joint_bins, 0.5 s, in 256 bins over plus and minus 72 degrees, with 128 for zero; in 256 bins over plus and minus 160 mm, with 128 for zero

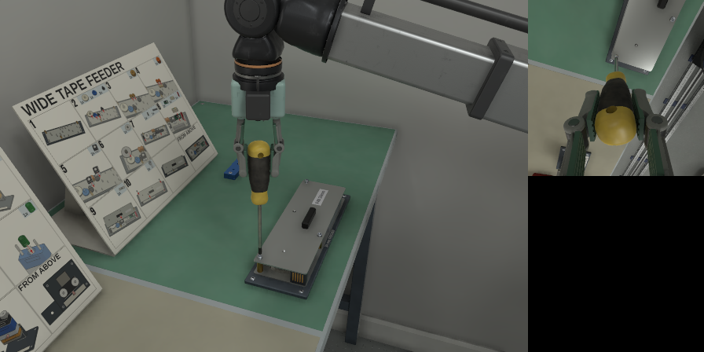R joints -6 104 163 164 0 -104 76, 809 79 213, 0 0 -100, -94 -35 0, 32. Torso joints 580. Base. Camera 578 673 561, 30 -81 -50, -94 -35 0

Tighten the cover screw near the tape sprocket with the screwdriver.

128 128 128 128 128 128 25 0 128 128 128 128
